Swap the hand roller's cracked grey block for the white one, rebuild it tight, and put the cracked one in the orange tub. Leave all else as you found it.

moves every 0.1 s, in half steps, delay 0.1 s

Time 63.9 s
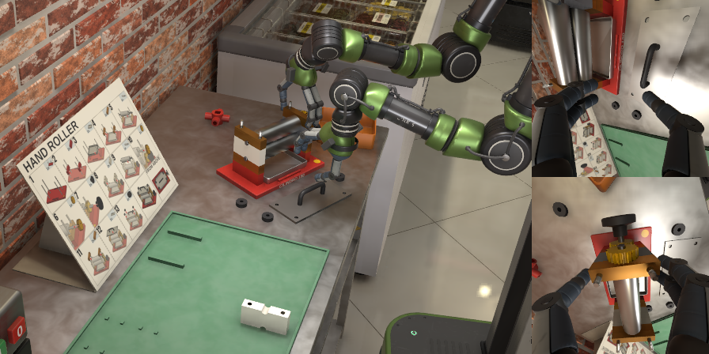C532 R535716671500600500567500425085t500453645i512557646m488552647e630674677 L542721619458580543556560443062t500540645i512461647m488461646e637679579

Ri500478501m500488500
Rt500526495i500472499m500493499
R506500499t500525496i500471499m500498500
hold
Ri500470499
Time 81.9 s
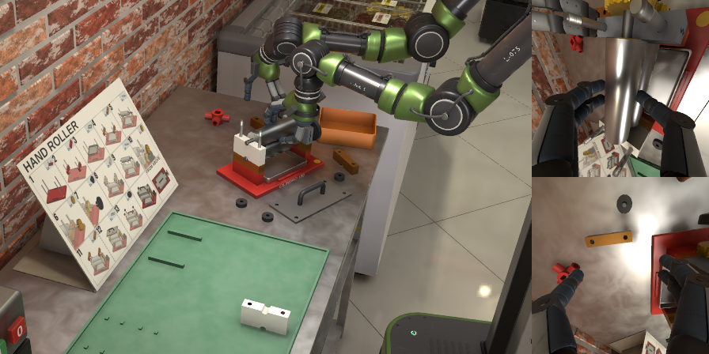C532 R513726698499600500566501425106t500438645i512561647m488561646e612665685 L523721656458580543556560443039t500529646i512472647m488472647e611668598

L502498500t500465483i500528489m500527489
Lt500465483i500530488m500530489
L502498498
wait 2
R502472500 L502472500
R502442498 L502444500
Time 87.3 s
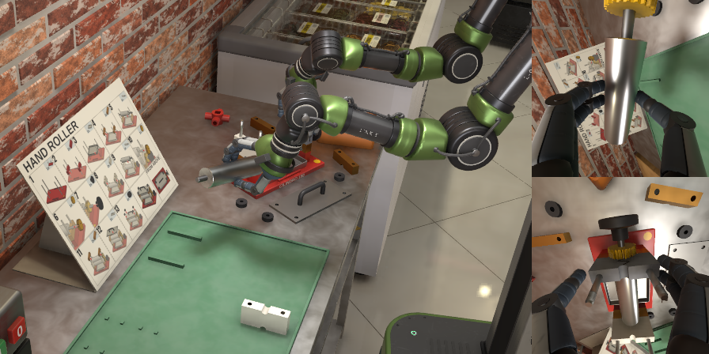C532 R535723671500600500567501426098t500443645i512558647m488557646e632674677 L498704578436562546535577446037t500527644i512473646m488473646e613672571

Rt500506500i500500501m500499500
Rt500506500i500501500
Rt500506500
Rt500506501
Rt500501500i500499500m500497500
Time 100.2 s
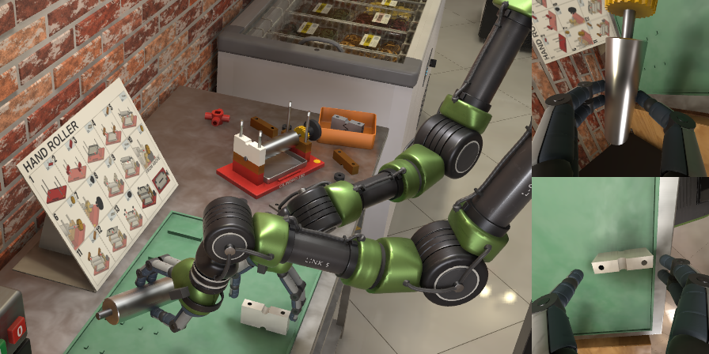C532 R516735511499600500594501467106t500438645i512561646m488561647e601671559 L468704478436562546535577446037t500528645i512474646m488474646e582672471

hold
R502502502t500505500i500494500m500497499
Rm500496499
Rt500505500i500494501m500496500
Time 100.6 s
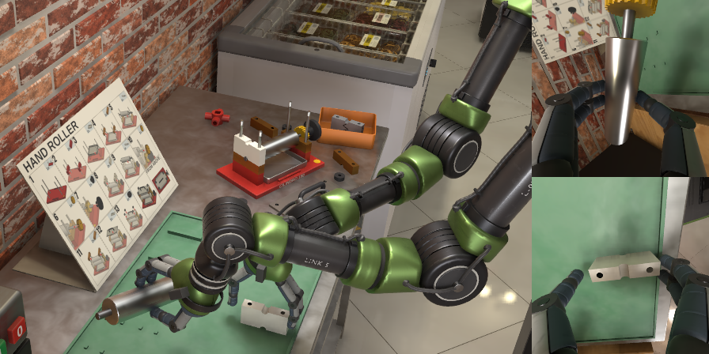C532 R515739511499600500594501467105t500438645i512561646m488561647e600670559 L468704478436562546535576446037t500528645i512474646m488474646e582672471

Rt500505500i500500501m500494500
Rt500506500m500494500
Rt500506500i500501500m500495500
Rt500506500m500494500
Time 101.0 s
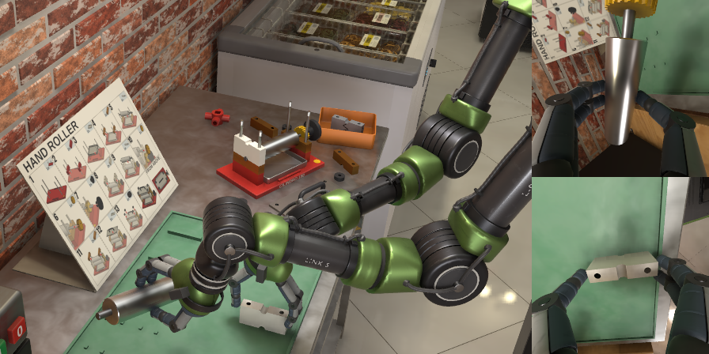C532 R516739511499600500594501467093t500445645i512556647m488554646e600670559 L468704478436562546535577446037t500528645i512474646m488474646e582672471

Rt500506500m500494500
Rt500499500i500501500m500494500
Rt500498500m500494500
Rm500494500
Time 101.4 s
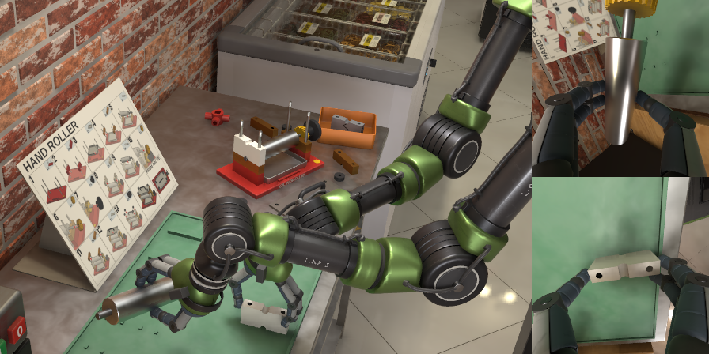C532 R515739511499600500594501466085t500451645i512558647m488547646e600670559 L468704478436562546535577446037t500528645i512474646m488474646e582672471

R502500502m500495500
Rm500495500
Rm500495500
Rm500495500
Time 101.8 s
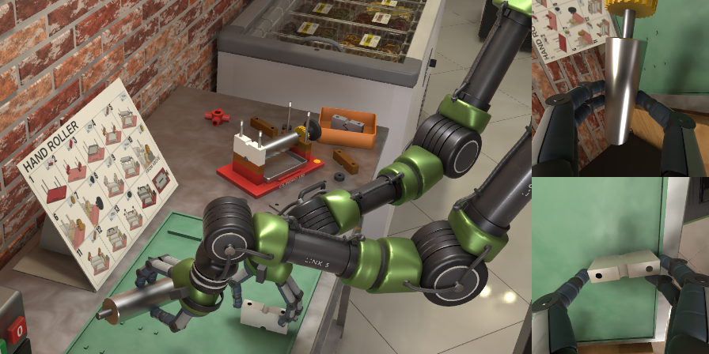C532 R515739511499600500594501467084t500449645i512558647m488541646e600670559 L468704478436562546535577446037t500528645i512474646m488474646e582672471

Rm500495500
Rm500495500
Rm500495500
Rm500495500
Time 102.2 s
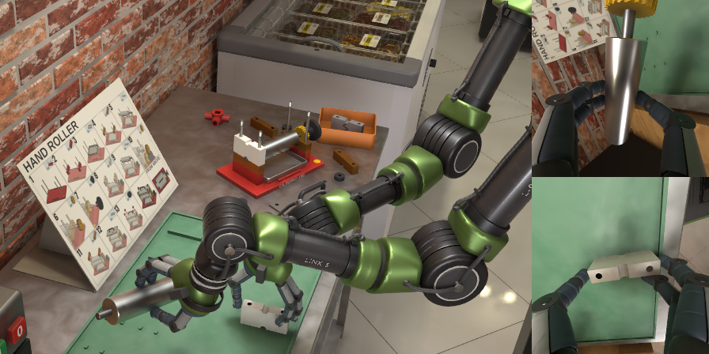C532 R515739511499600500594501466081t500449645i512558647m488536646e600670559 L468704478436562546535577446037t500528645i512474646m488474646e582672471

Rm500495500
Rm500495500 Lt500466486m500529488
Rm500495500
Rm500495500
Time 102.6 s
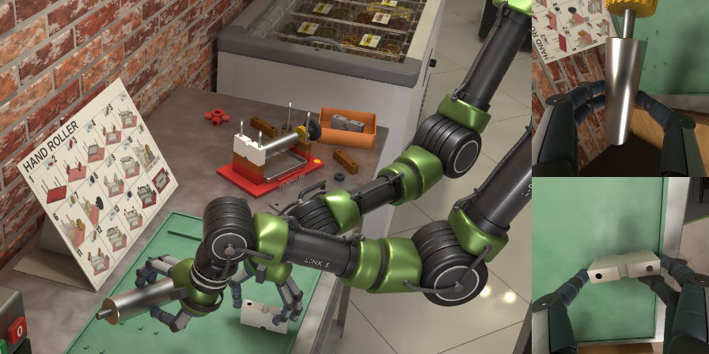C532 R515739511499600500594501466079t500449645i512558647m488531646e600670559 L468704478436562546535577446037t500528645i512474646m488474646e582672471

Rm500495500
Rm500495500
Rm500495500
Rm500495500
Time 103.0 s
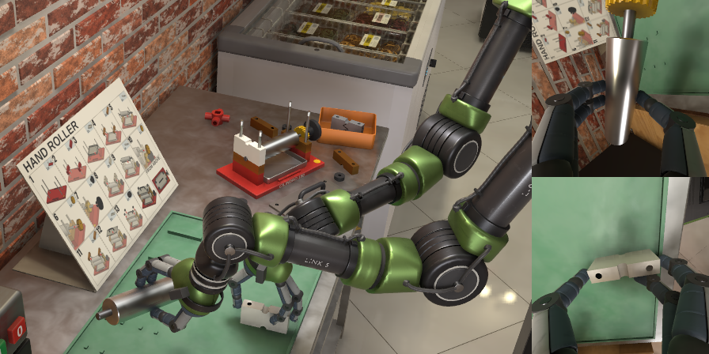C532 R515739511499600500594501466076t500449645i512558647m488525647e600670559 L468704478436562546535577446037t500528645i512474646m488474646e582672471

Rm500495500
Rm500495500
Rm500495500
Rm500495500
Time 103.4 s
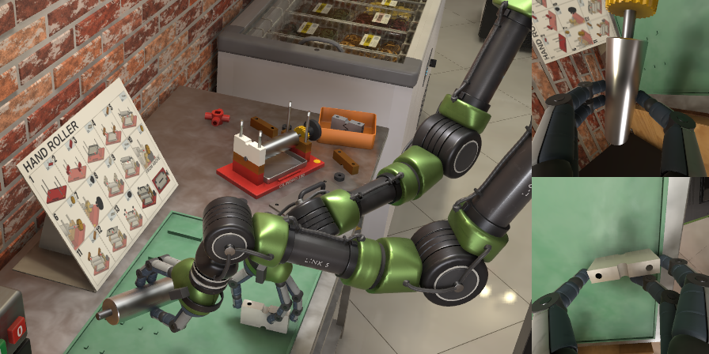C532 R515739511499600500594501466073t500449645i512558647m488520647e600670559 L468704478436562546535577446037t500528645i512474646m488474646e582672471

Rm500495500
Rm500495500
Rm500495500
Rm500495500
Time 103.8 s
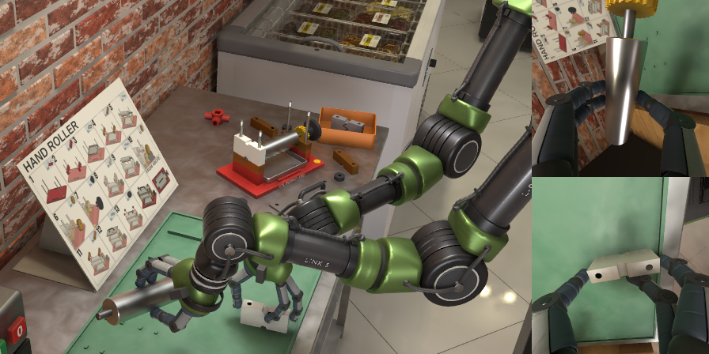C532 R515739511499600500594501466070t500449645i512558647m488514647e600670559 L468704478436562546535577446037t500528645i512474646m488474646e582672471

Rm500494500
Rt500506500i500487500m500502501
Rt500498500i500494500m500536501
Rt500488500i500505500m500549500
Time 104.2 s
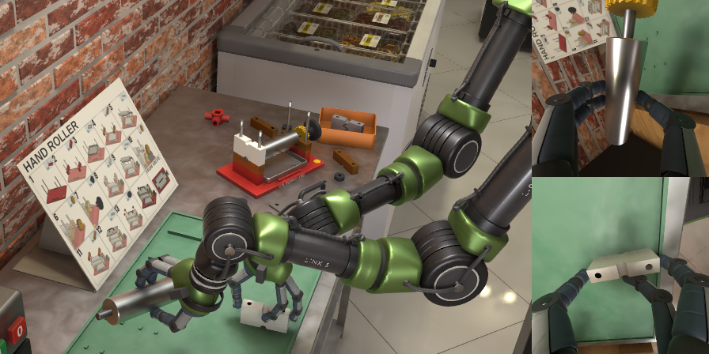C532 R515739511499600500594501466066t500450645i512556647m488510647e600670559 L468704478436562546535577446037t500528645i512474646m488474646e582672471

Rt500486500i500508500m500543498
hold
Rt500497500i500503500
Rt500501500i500500499
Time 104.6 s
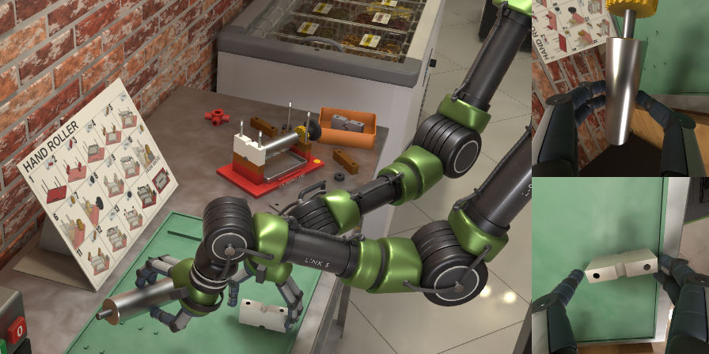C532 R515739511499600500594501467105t500437645i512561647m488557647e600670559 L468704478436562546535577446037t500528645i512474646m488474646e582672471

Ri500499500
hold
R503496504
R503496506t500502500i500498500m500498500
Rt500505500i500495500m500495500
Rt500505500
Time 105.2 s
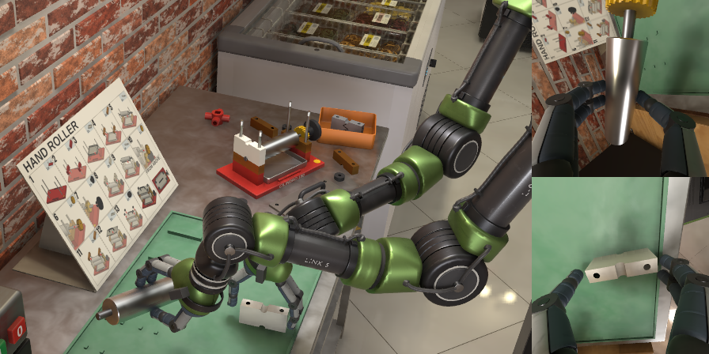C532 R515739512499600500594501467105t500438645i512561647m488560647e600670559 L468704478436562546535577446037t500528645i512474646m488474646e582672471

R505498503t500505500i500495500m500495500
Rt500505500i500495500m500495500
Rt500505500i500495500m500495500
Rt500505500i500495500m500495500
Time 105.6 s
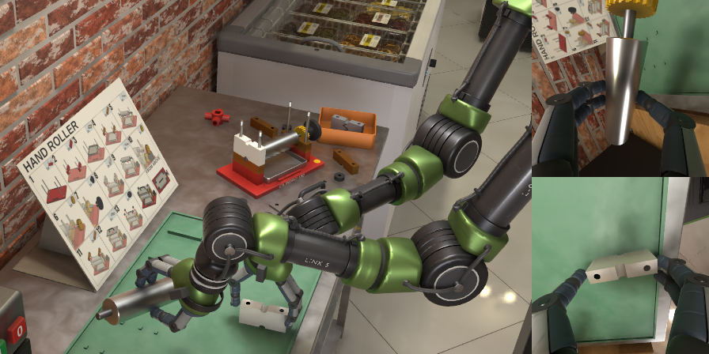C532 R516739512499600500594501466093t500444645i512555647m488554647e600671559 L468704478436562546535577446037t500528645i512474646m488474646e582672471

Rt500505500i500495500m500495500
R502498502t500501500i500500501m500495500
Rm500495500
Rm500495500
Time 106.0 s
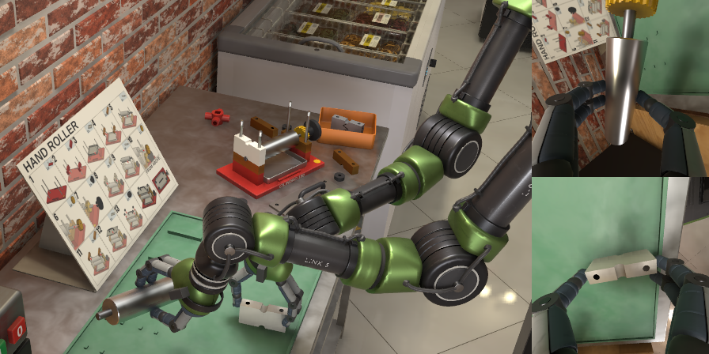C532 R516739512499600500594501466086t500447645i512553646m488548647e600671559 L468704478436562546535577446037t500528645i512474646m488474646e582672471

Ri500501500m500495500
Rm500495500
R502500502m500495500
Rm500495500
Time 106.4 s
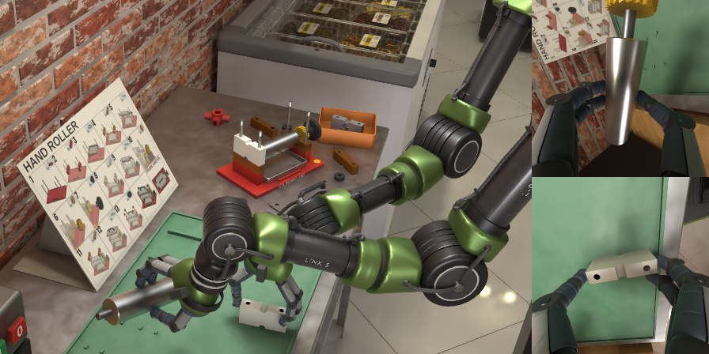C532 R516739512499600500594501466085t500447645i512554647m488543646e600671559 L468704478436562546535577446037t500528645i512474646m488474646e582672471

Rm500495500
Rm500495500
Ri500501500m500495500
Rm500495500
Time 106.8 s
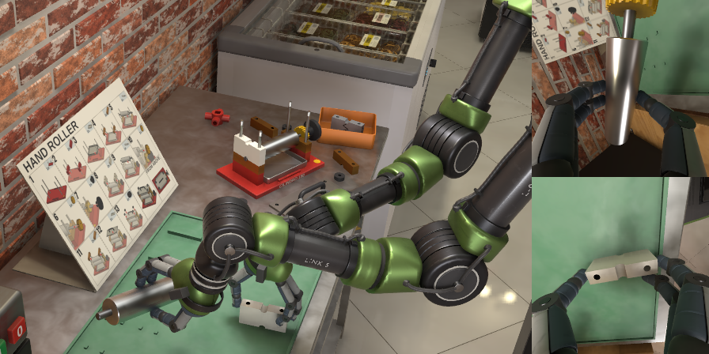C532 R516739512499600500594501467082t500447645i512555647m488537647e600670559 L468704478436562546535577446037t500528645i512474646m488474646e582672471

Rm500495500
Rt500500501m500495500
Rm500495500
Rm500495500
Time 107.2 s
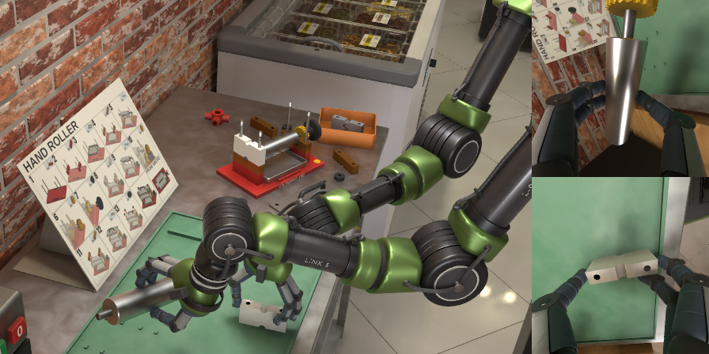C532 R516739512499600500594501467080t500447645i512555647m488532647e600670559 L468704478436562546535577446037t500528645i512474646m488474646e582672471

Rt500499500m500495500
Rm500495500
Rt500502500i500494500m500504501
Rt500494500i500503500m500532500
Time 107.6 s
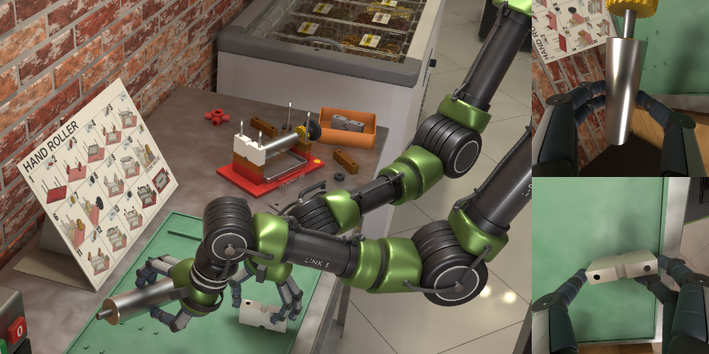C532 R516739512499600500594501467077t500446646i512555647m488526647e600670559 L468704478436562546535577446037t500528645i512474646m488474646e582672471

Rt500491500i500507500m500535500
Ri500508499
Rt500496499i500504499
hold
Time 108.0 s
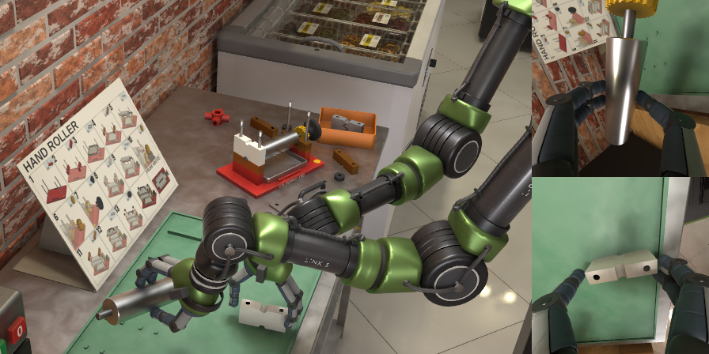C532 R516739512499600500594501466102t500439646i512560647m488557648e600670559 L468704478436562546535577446037t500528645i512474646m488474646e582672471

hold
R506498501
R508496500
R508486500
R504470501
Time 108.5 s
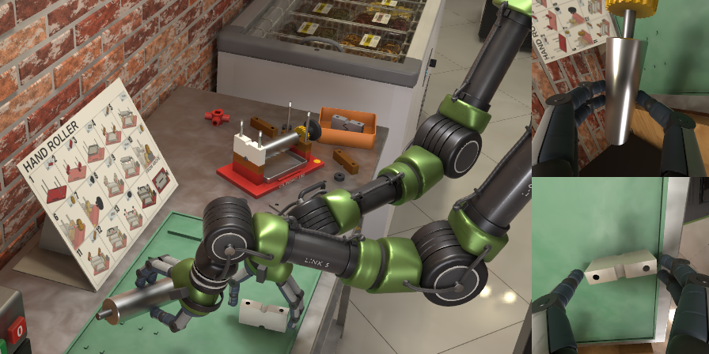C532 R516739512499600500594501466106t500438645i512561646m488560647e600671559 L468704478436562546535577446037t500528645i512474646m488474646e582672471

R502456500
R500446500 Lt500465485i500528489m500528489
R500442502
R498440502
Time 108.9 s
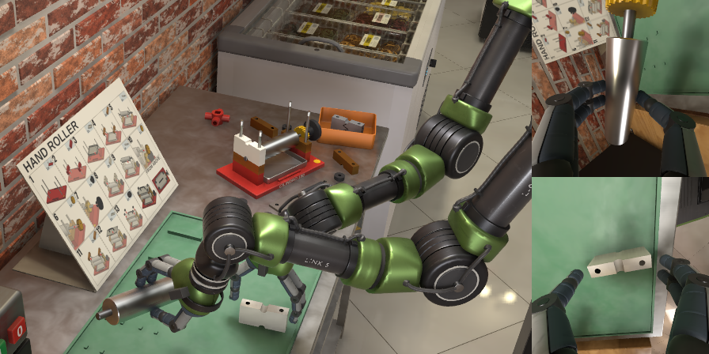C532 R516734512499600500594501467106t500438645i512561646m488560647e601671559 L468704478436562546535577446037t500528645i512474646m488474646e582672471

R500452502
R500472502
hold
R502498502
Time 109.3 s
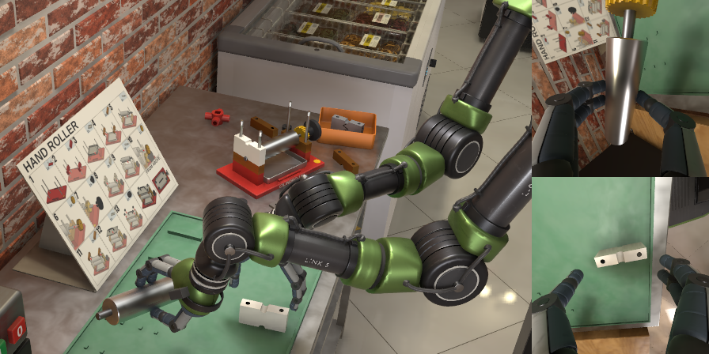C532 R516727511499600500594501467106t500438645i512561646m488560647e601671560 L468704478436562546535577446037t500528645i512474646m488474646e582672471

hold
hold
hold
R505522505500492498500
R505546507500486498500
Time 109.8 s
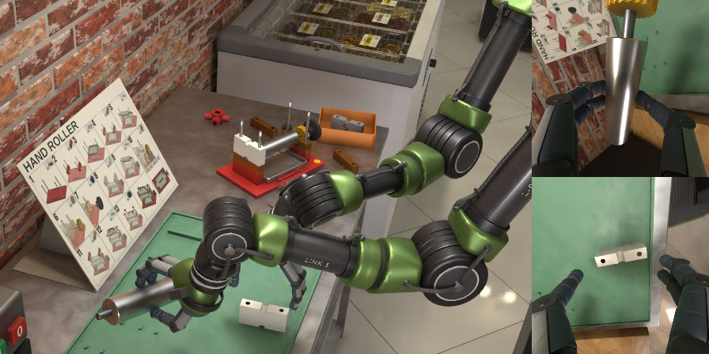C532 R515727511499600500594501467106t500438645i512561646m488560647e601671559 L468704478436562546535577446037t500528645i512474646m488474646e582672471

R502568510500486498500
R498570509
R497554507
hold
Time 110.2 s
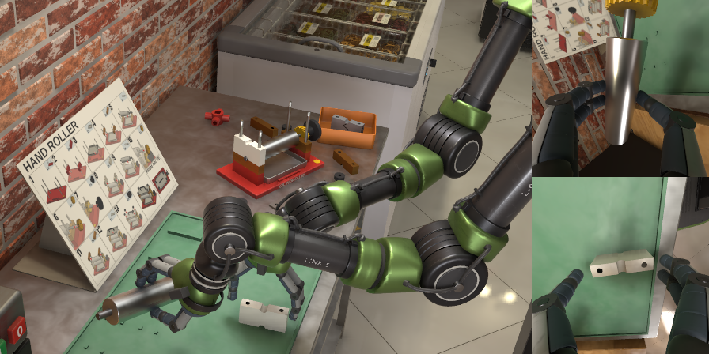C532 R515736512501600500596499473106t500438645i512561646m488560647e601671560 L468704478436562546535577446037t500528645i512474646m488474646e582672471

hold
Rt500505500i500495500m500497499
Rt500506500i500494500m500496499
Rt500506500i500494500m500495500
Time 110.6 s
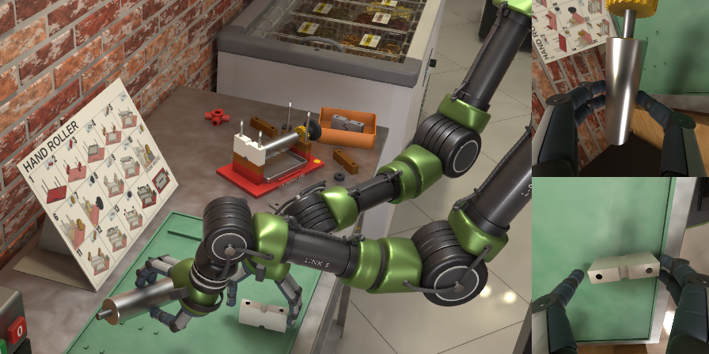C532 R515739513500600500596500473101t500440645i512559646m488559646e600671560 L468704478436562546535577446037t500528645i512474646m488474646e582672471

R502498502t500506500i500494500m500494500
Rt500506500i500494500m500494500
Rt500506500i500494500m500494500
Rt500501500i500499500m500494500
